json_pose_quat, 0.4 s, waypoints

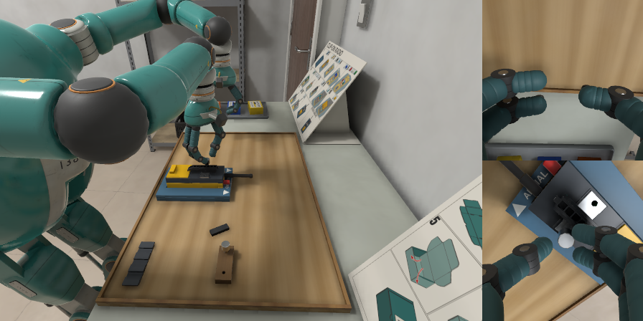R 441 41 93, 0 0 -100, -70 -72 0, 17, tips 0 -18 145, 12 16 146, -12 16 146. L 461 258 115, 0 0 -100, -100 0 0, 25, tips 0 21 129, 12 -20 131, -12 -20 130. Base. Camera 553 -517 430, -4 84 -54, 100 4 -2
{"right": {"position": [0.441, 0.041, 0.093], "rotation": [0.000, -0.927, 0.375, 0.002], "gripper": 0.017, "thumb": [0.000, -0.018, 0.145], "index": [0.012, 0.016, 0.146], "middle": [-0.012, 0.016, 0.146]}, "left": {"position": [0.461, 0.258, 0.115], "rotation": [0.001, -0.708, 0.706, 0.001], "gripper": 0.025, "thumb": [0.000, 0.021, 0.129], "index": [0.012, -0.020, 0.131], "middle": [-0.012, -0.020, 0.130]}, "base": [0.000, 0.000, 0.000]}

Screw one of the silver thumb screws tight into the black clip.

{"right": {"position": [0.440, 0.041, 0.091], "rotation": [0.002, -0.990, 0.140, 0.000], "gripper": 0.018, "middle": [-0.012, 0.016, 0.147]}, "left": {"rotation": [-0.006, -0.708, 0.707, 0.005], "gripper": 0.024, "index": [0.012, -0.021, 0.130], "middle": [-0.012, -0.021, 0.130]}, "base": [-0.001, 0.000, 0.000]}
